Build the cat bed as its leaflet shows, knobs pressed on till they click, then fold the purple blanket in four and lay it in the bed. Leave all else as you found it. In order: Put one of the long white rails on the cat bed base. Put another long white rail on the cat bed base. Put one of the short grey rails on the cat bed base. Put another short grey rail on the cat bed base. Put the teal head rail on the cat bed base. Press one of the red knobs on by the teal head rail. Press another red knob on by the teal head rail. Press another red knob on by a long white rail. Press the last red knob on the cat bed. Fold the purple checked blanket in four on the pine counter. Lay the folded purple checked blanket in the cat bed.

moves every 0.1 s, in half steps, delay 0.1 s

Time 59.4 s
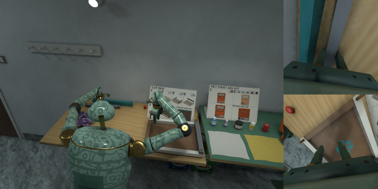C531 R530724515500600500552500585046e570698462 L402760623503597525490526404029e365715546

L522432475498514501500
L534446457495522503500
L545464442493530505500
L549472437493532505500e492486496
L551474436493534505500
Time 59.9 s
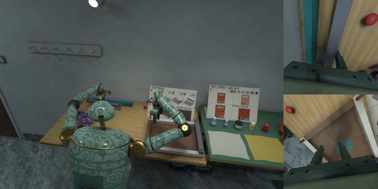C531 R530724515500600500552500585046e569698462 L409747614504597523474523406029e364707544

L551476436492534506500
L551474433492534506500
L551474433491534504500
L551474436491534504500
L551474436493534505500
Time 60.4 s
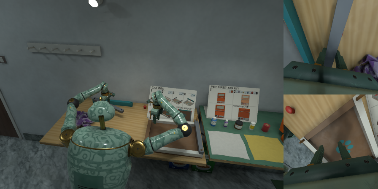C531 R530724515500600500552500585046e569698462 L423741596505599515444515418029e365702543

L550474434493536505500
L551474433492536506500
L550474434492534506500
L551476436493534505500
L551476436493534505500
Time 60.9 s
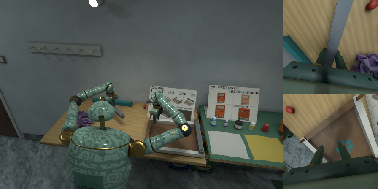C531 R530724515500600500552500585046e569698462 L437734578503600507420507440029e372696542

L546476439493532505500
L539478447493528505500
L531482460495522503500
L521488474496514501500
L511494488497506499500
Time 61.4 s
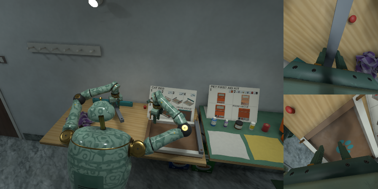C531 R530724515500600500552500586046e569698462 L448729563500600501406500465029e381690539

hold
hold
hold
B499500495
B496499482
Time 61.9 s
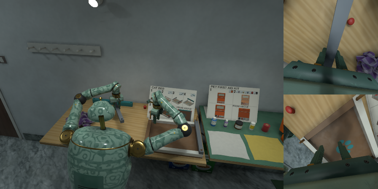C531 R530724514500600500552500585046e569698462 L450728562500600500405500467029e382690539

B492499465
B489499451
B488499444
B488499444
B489499452
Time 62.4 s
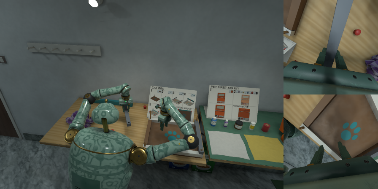C531 R544724492500600500565500576046e574698437 L472728552500600500401500483029e400690540

B492499466
B496499483
B498499487
B497499475
L501496494 B495498459
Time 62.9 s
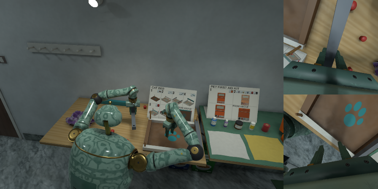C531 R551724477500600500573500568046e575698416 L486729544500600500400500494029e414690539

B493497447
B493497443
B494498447
B495498459
B496499475
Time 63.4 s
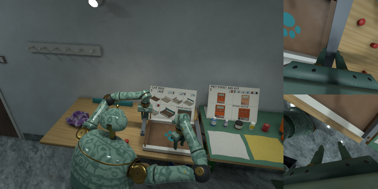C531 R562724447500600500585500553046e573698385 L511728526500600500401500513029e438689536

hold
hold
hold
hold
hold
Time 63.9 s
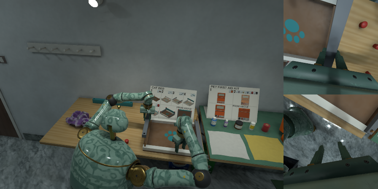C531 R562724443500600500586500551046e571698378 L513728523500600500401500516029e443690535

hold
hold
hold
L503498498497500499500
L508500494496502501500
L510502493496502501500
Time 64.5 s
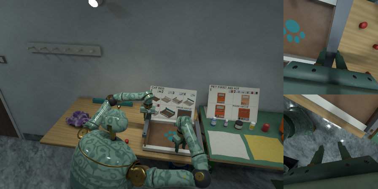C531 R562724443500600500586500551046e571698378 L514728523500600498401500516029e444690535

L509502496496502501500
L505500497
hold
hold
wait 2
L499504498
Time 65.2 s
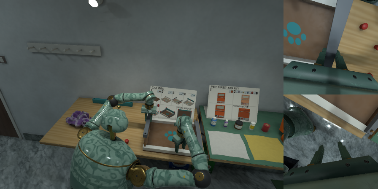C531 R562724443500600500586500551046e571698378 L516729522499600496401500517029e446690534

L499510498497502499500
L498512501
L500514500
L499516498498500501500
L499518498
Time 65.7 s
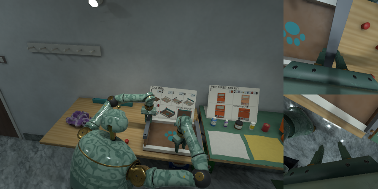C531 R562724443500600500586500551046e571698378 L516732522500600496402500517029e446692535

L499518498
L499514498
L499508498
hold
hold
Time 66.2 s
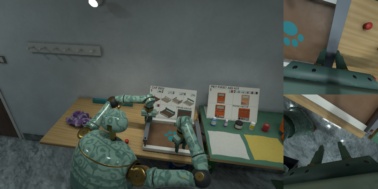C531 R562724443500600500586500551046e571698378 L516736522499600496402500517029e446694536

hold
L499490498
L499478498496500501500
L500470500
L500468500
L499472498
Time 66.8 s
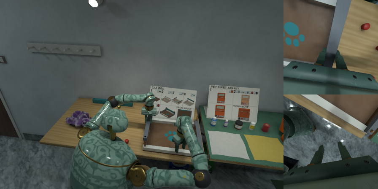C531 R562724443500600500586500551046e571698378 L516732522499600494402500517029e446693535

L499476498498500501500
L498484501
hold
L499498498
hold
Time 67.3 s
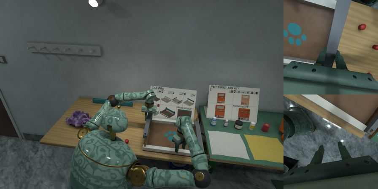C531 R562724443500600500586500551046e571698378 L516727522498600493402499517029e446690533

hold
hold
L499502498497500499500
L499504498
L498504501496500501500
L497504499494500502500
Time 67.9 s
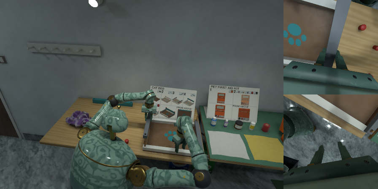C531 R562724443500600500586500551046e571698378 L516728522498600492402500518029e446690533

L499506498494500502500
L499506498496500501500
L499510498
L499514498497500499500
L499514498
